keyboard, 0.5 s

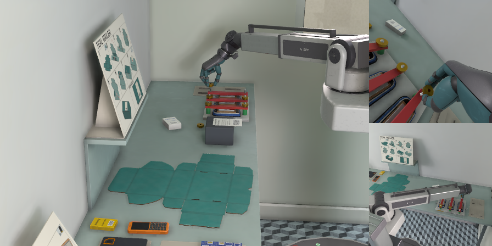R 121 848 2659, -1 100 2, -99 -1 -17, 20, tips 14 26 122, 23 60 122, 6 63 123, -8 28 64, -17 31 56. Base. Camera 941, 0 37 93, 100 0 0

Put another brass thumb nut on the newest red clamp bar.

> a1 f4 x15 thumb 1 0 0
